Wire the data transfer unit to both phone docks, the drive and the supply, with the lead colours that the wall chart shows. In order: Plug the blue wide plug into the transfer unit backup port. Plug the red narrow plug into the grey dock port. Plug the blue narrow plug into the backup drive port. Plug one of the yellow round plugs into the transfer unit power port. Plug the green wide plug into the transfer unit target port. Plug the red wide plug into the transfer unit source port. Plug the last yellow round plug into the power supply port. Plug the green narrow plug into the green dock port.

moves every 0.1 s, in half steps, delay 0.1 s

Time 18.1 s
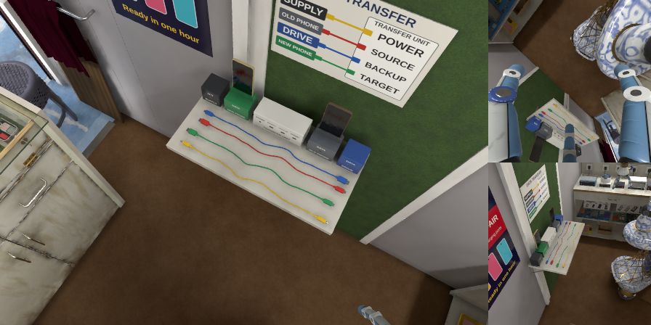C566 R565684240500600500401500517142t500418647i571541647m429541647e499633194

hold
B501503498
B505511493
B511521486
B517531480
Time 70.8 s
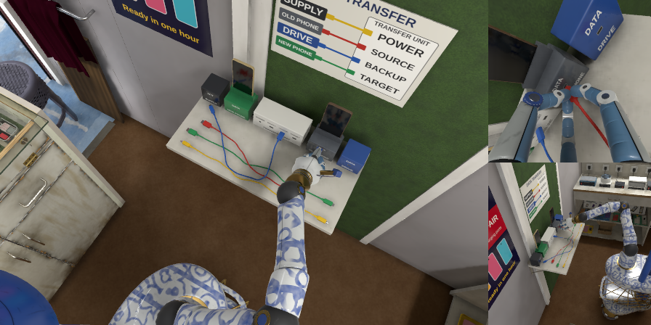C566 R558760375542557571472582450004t500494643i512503644m488503645e519707252

hold
Rt500499500
Rt500501499i484496491m516496491
R506502508t500505497i480493488m520493488
R508504512t500508496i481493489m519493489
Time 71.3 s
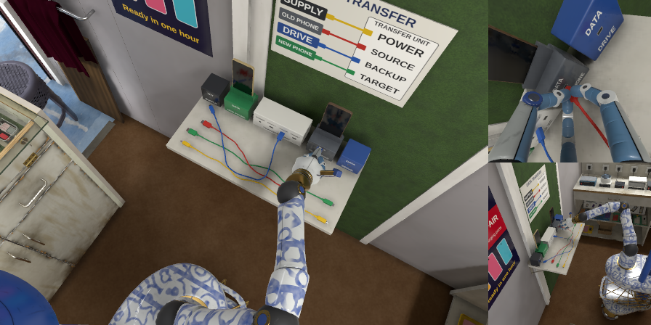C566 R558760375542557571472582450005t500494643i512503644m488503645e519707252

R507502514
R507502514t500506497m519493489
R508502516t500505497i481493489
R507504514
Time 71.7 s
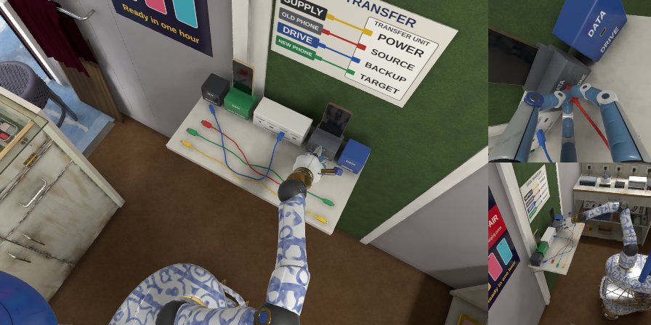C566 R559760376542557571472582450003t500496642i511503644m488503644e520708253

R506504513t500504497
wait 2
R503502505t500503499i481494490m518493490
R500502500t500502499i482495490m518494490
R498502497i482495491m517495491
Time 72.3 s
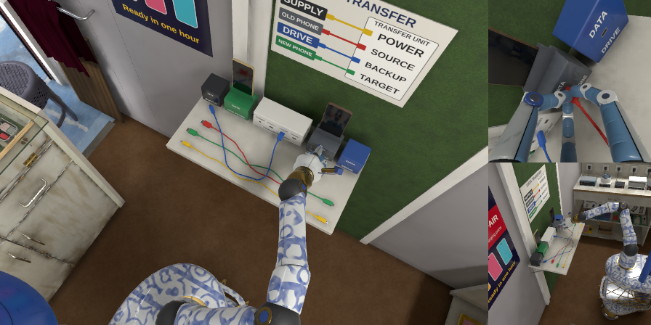C566 R559760376542557571472582450002t500496641i512503644m489503644e520708253

R498502497i483496491
Ri482496491m517496491
R499500498i482497491
hold
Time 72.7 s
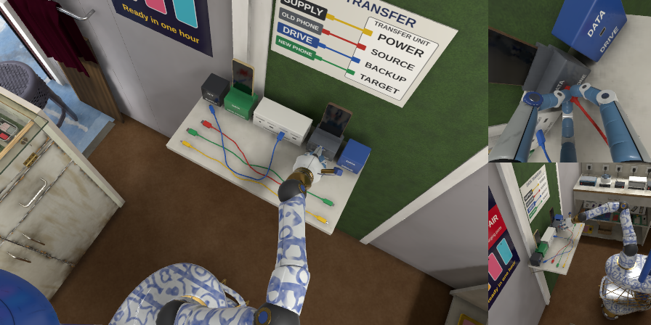C566 R559760376542557571472582450003t500495642i512502644m488502644e519707253

Rt500503499
Rt500502499i487497494m512497494
R498500501t500501499i495499498m505499498
R499500503t500500499i501500500m500501500
Rt500499500i501501500m499501500
R500500500t500498500i501501500m498501500
R499500498
R498500497t500498500m499501500
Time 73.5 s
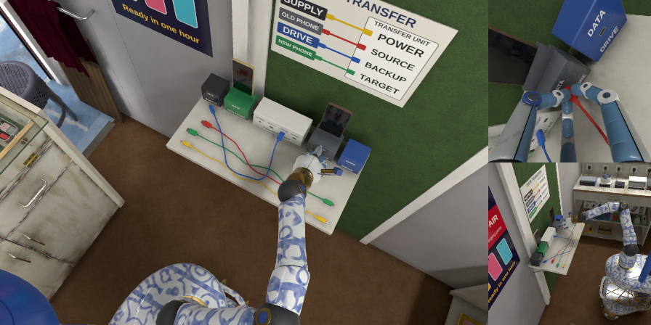C566 R559760376542557571472582450007t500493642i514503645m486503645e519707253

R496496493t500499500i500501499
R494492492m501500500
R491480489500498500500i500501499
R482468491500494500500e494494480
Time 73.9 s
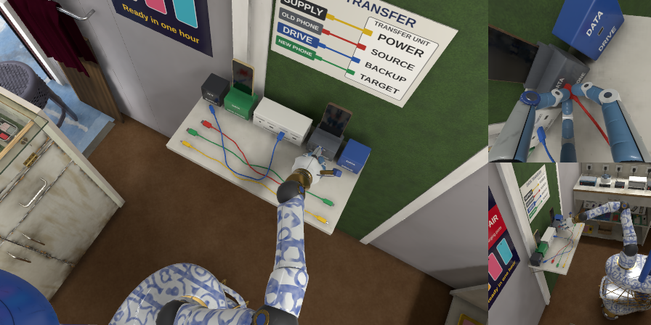C566 R558759375542557571472582450010t500492642i515503645m486504645e518706252

R453452498497486499500t500498501i499501500m500501500e494496477
R423446508496478501500t500493503i502504502m498504501
R402452522494472502500t500491503i502504502m497505501
R392462533494470502500t500492503i502504502m497504502
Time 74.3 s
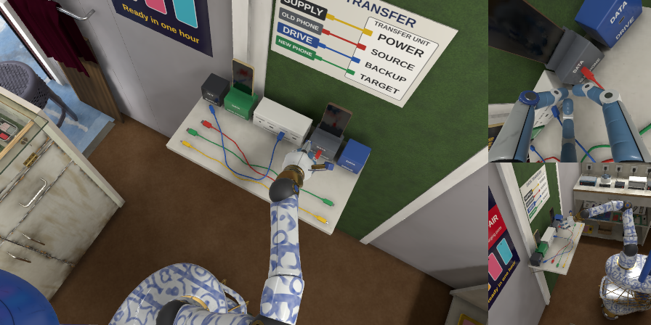C566 R546749375533558574478581446014t500487644i515506645m486506645e517705248

R387474544494470502500m498503501
R385484548495470503500
R388492553495470503500i501501500
R391498556494470502500t500499500
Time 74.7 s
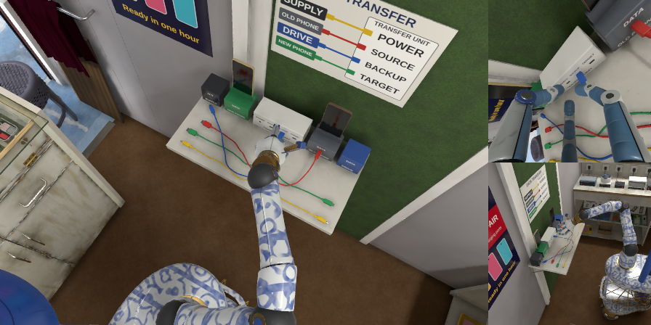C566 R522744384516562577490579439022t500482646i516509646m483509646e517705253

R390506559496470501500
R394512561497470502500
R398520563497472502500
R403530567497472502500
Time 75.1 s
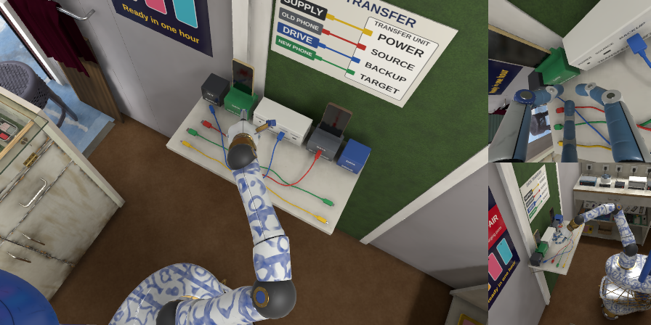C566 R498746397499565576503576435023t500481646i517509646m483509646e518708267

R416544568497474502500
R433554566496476501500
R459548551498484501500
R483538533500490500500
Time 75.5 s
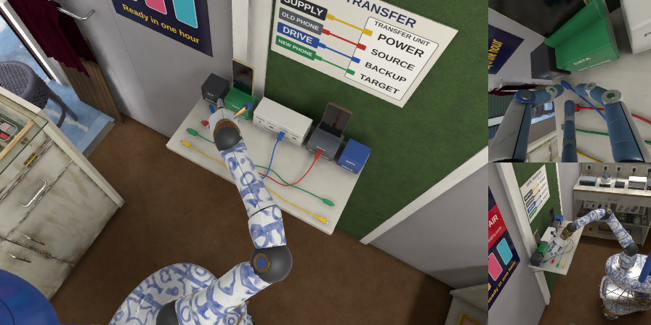C566 R482754409486567573513574434023t500481646i517509646m483510646e518715286

R499520513
hold
hold
hold
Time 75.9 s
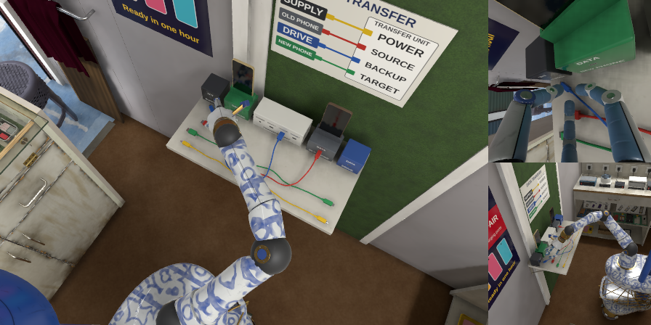C566 R480760413483568572516574434023t500481646i517509646m483510646e518719291

hold
R500500500
R488504515i500501500
R468512538498498501500
R462520547
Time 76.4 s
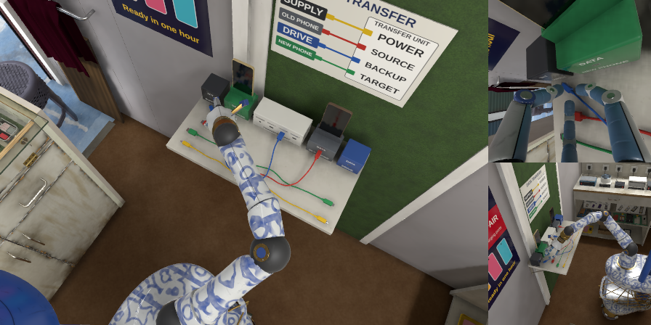C566 R478760415483567572516574434023t500481646i517510646m483510646e518719292

R476524533501498502500
R493524514
R499522506
R498518501
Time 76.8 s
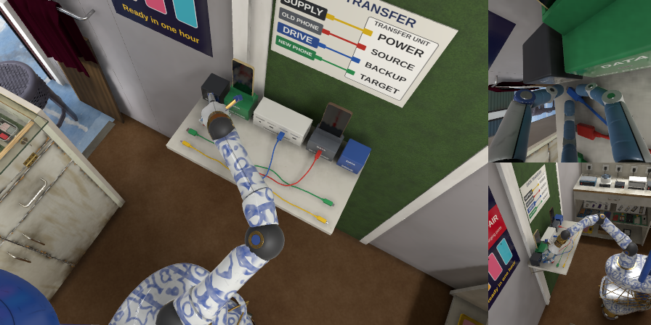C566 R474765421481568571516574435023t500481646i517510646m483510646e515722300

hold
Rt500499501m499502501
Ri500503501
Rm498503501
Rt500506500i496500501m503500501
R500506500
R498508501t500506500i496500501m504499501
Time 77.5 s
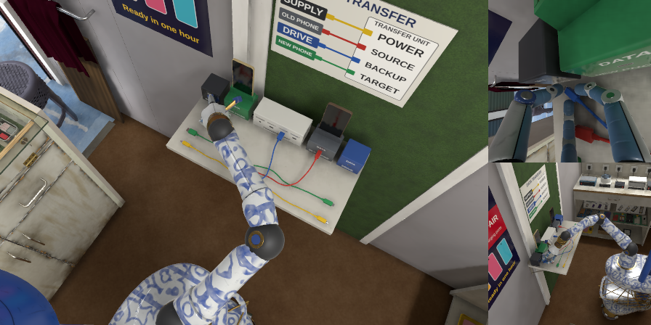C566 R474767421481567572517574435021t500481647i517508646m484508646e515723300

R498508501t500501499i499501500m501501500
R498508501t500504498i495500498m505499498
Rt500507496i490498495m509497495
R498506501t500510495i486496493m513496493
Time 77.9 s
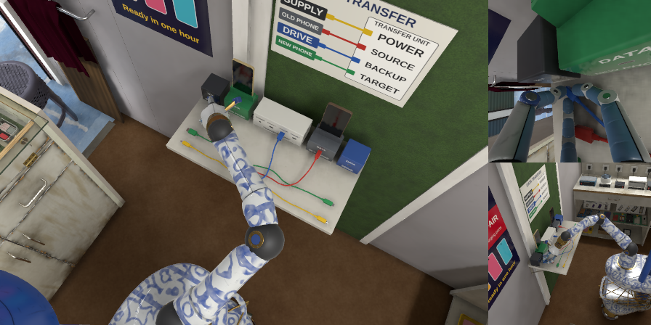C566 R473767421481567572516574435012t500487646i514504646m487504646e515723300

hold
Rt500502499i490499496m510499496
R500504500t500502499i487498494m512497494
hold
R500506500
Rm512498495
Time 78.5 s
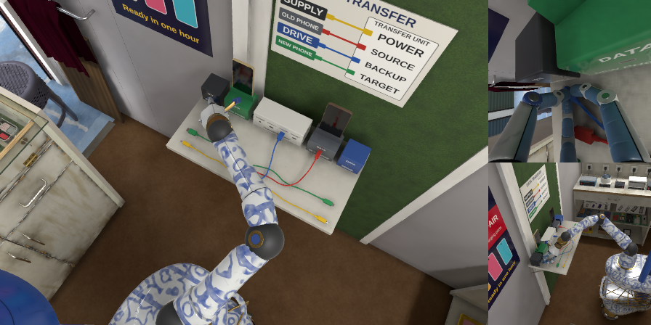C566 R473768421481567572516574435005t500493643i512502644m488502644e515723300

Rt500503499
Rm512499495
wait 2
R500490500
R500474500
R500462493499502498500m513498494
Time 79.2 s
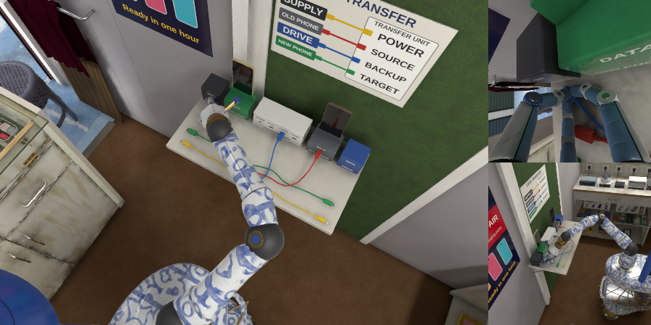C566 R473767421481567572516574435005t500494643i512503645m488502645e515723300

R506456479500506500500e499480481
R530446458500512500500t500502499
R557438438500518500500i487498494
R578442426500522500500
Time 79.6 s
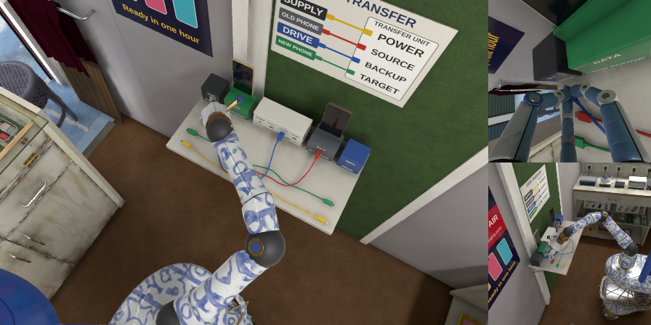C566 R477756415486567573512574434005t500494643i512503645m488503645e515718295

R592456422500524500500
R602468422499524498500
R608476424499524498500
R612482426500524500500m514499493
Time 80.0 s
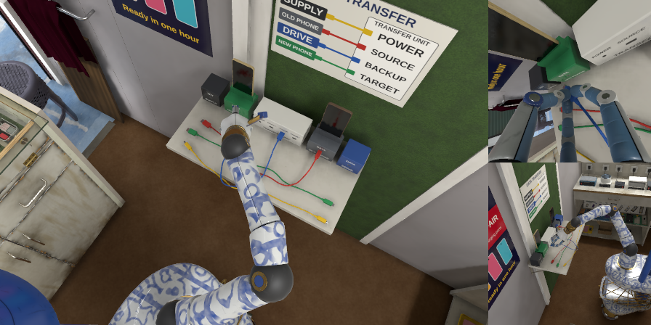C566 R497747399499567574501574433005t500494643i512503645m488503645e517709276

R613488427500524500500
R613492427498524501500
R614496429497524499500
R618502431499526498500e510508438
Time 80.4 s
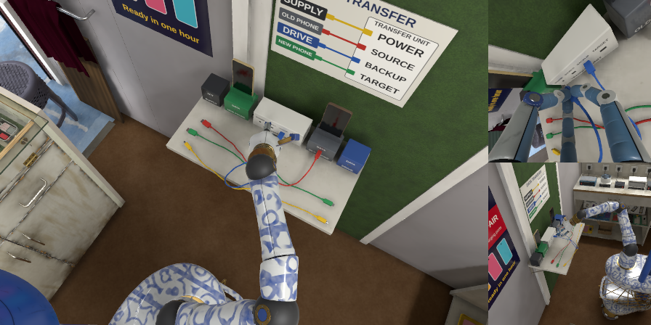C566 R521745384512567574489574434005t500494643i512503645m488503645e519707258

R617504434500526500500e508512444
R617510437500524500500
R617514437499524498500t500501499
R619520440499526498500
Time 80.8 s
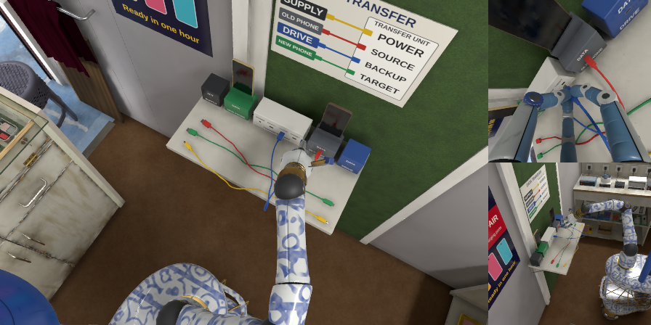C566 R546746370525567570478575437005t500494643i512503645m488503645e521710246

R618528446500526500500
R611540457502526499500
R598550471501524497500
R567548489499516498500i486498494
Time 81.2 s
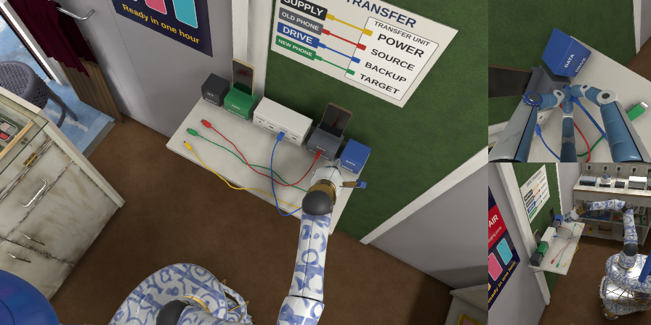C566 R571753359537566565467575442005t500494643i512503645m488503645e523713241

R535538503499510498500
R513522506
Rt500501500
hold
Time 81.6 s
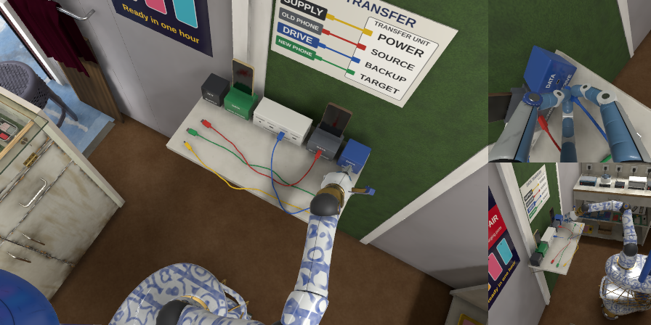C566 R578760359542566562464575444005t500494643i512503645m488503645e525715243

Rm514499493
R501500502
R503498505502498496500
R504496509503494493500i486497493
R505496511
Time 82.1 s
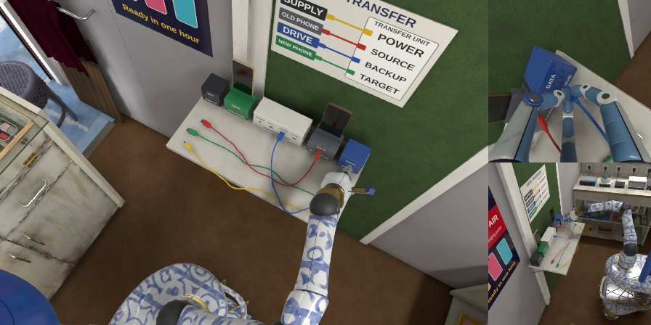C566 R579760360542566563465575444005t500494643i512504645m489503645e525715243

R505498511502498499500
hold
hold
hold
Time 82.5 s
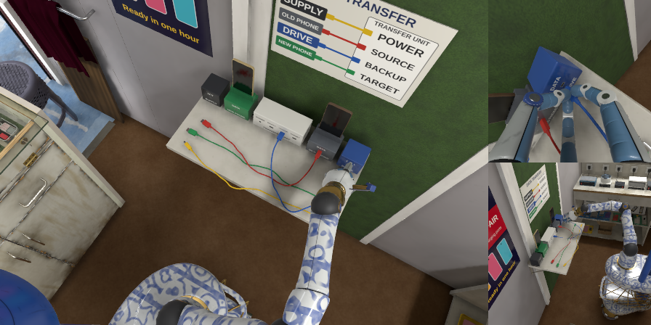C566 R579760362542564564468577445005t500494643i512503645m489503645e526716244

R502500503m515499493
R504500507
R506500508
R504498509
Rm514499493
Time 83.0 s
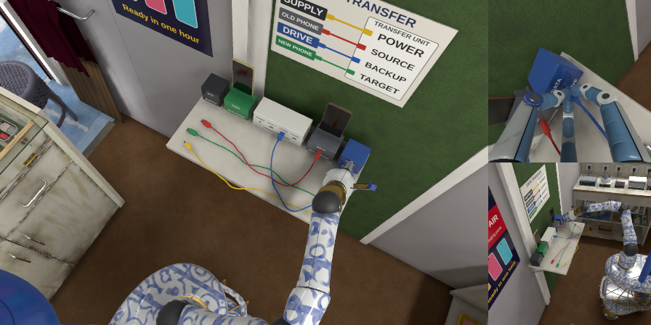C566 R580760362542564564468577445005t500494643i512503645m489503645e526716245

Ri486498493
R502500503
Rt500499500
Rt500501499i483495491m517496491
R504502507t500505497i479493487m521494487
R505502511t500508495i481492488m519492488
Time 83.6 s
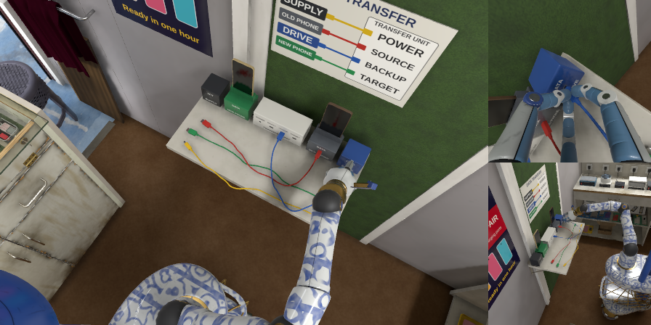C566 R580760363542564564468577444005t500494643i512504645m489504645e526716246

R507502514t500507496
R507502514t500505497i480492489
R507504514
R508504516
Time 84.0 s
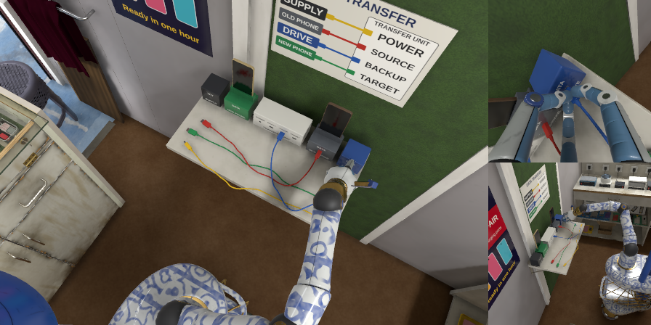C566 R581760364542564564468577444002t500497641i512504644m489504644e527717247

Ri480492488
hold
hold
R502502503t500503499i481493489m517493490
R499502498t500502499i481494490m517493491
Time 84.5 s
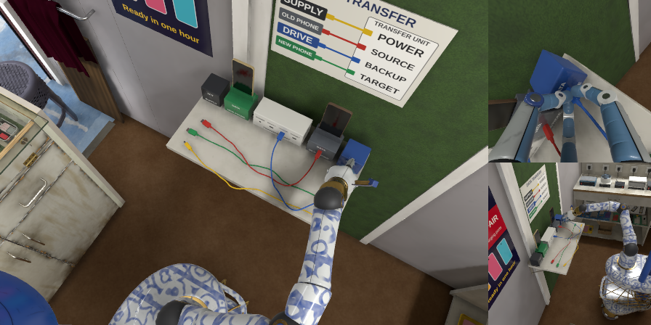C566 R581760365542564564468577444002t500497641i512504644m489504644e527717248

R498502497i482495490m517494491
R498500497
R498500497m517495491
Rm516496491
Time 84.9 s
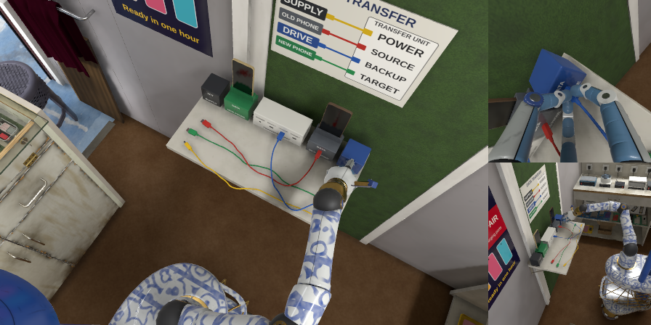C566 R581760364542564564468577445003t500496642i512503645m489503644e527717247

Ri482497490
hold
Rt500502499i487496494m512497494
R500500500t500501500i495499498m504499498
R501498502t500499500i501500500m499500500
Rt500499500i501501500m499501500
R500500500t500498500i501501500m499501500
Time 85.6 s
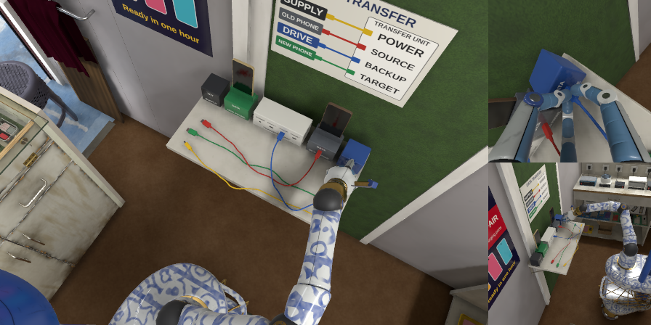C566 R581760364542564564468577445005t500495642i513503645m488503645e527717247

R499500498t500497500i501501500m499501500
R498500497t500498500
R496498493
R495490489t500499500i501501500
R488474479e492492477
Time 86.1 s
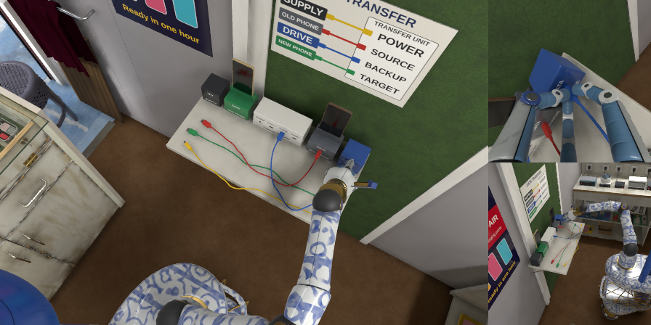C566 R581760363542564564468577445010t500492642i515504645m486504645e526716246

R482458466t500496501i500501500m499501500e485486467
R477444458t500494503i500502501m499503501e478480459
R476438456t500493503i500503501m498504501
R477440458t500494503i500503501
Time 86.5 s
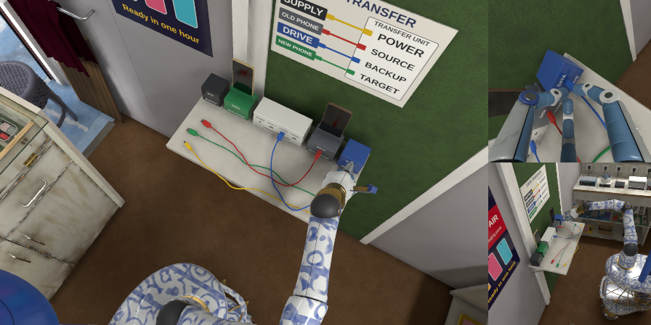C566 R577752357542564564468577445013t500488643i516505645m486505645e523713240

R480448463t500496502m499502501
R487470477i501502501
R496490493i501501500
Rt500499500
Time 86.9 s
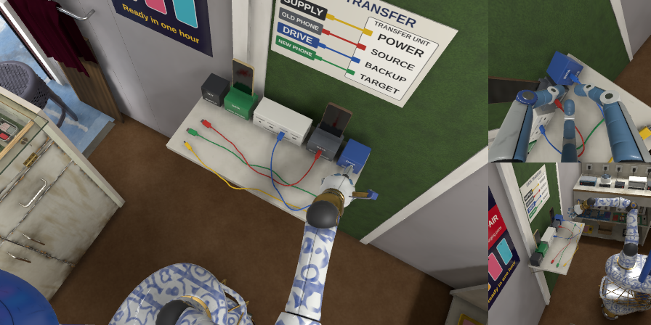C566 R573742350542564564468577445019t500483646i515508646m484509646e518710233

hold
R498498501
R481502515500494500500
R436506552499476503500
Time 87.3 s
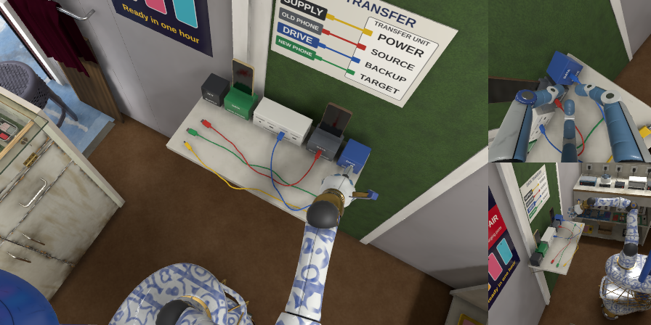C566 R573741350542564564468577445021t500482646i516509646m484509647e518710233

R374512596499454506500e538530542
R311512623499432506500e552546567
R255510627501416504500e556556588
R219504605505406504500e551562605
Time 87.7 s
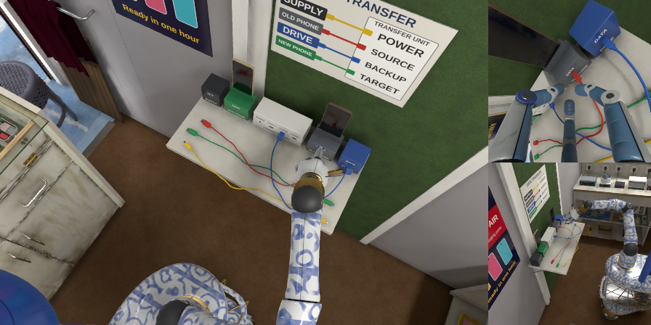C566 R548743367519565573484576437021t500482646i516509646m484509647e525715242

R210496570508402504500e542568614
R231490530508408504500e529568613
R280488502511422505500e517560597
R344488489511442505500e508548574
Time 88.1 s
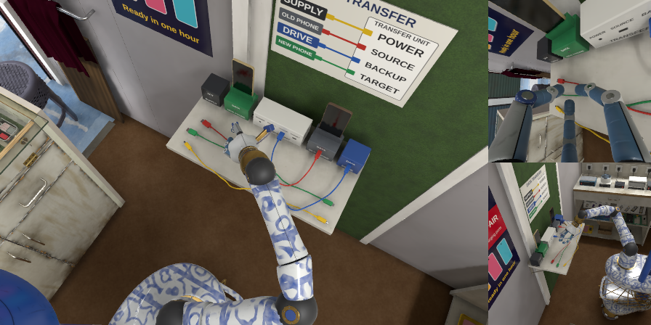C566 R488743383468563571525578442021t500481646i516509646m484509647e533727264

R413492488505466504500
R467496493502486503500
hold
hold
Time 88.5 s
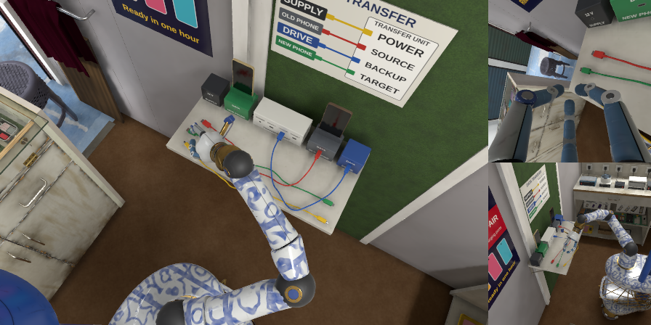C566 R466741381449559562538580454021t500481646i516509646m484509647e534733274

hold
R500530500
R500558500500498500500
R502570499
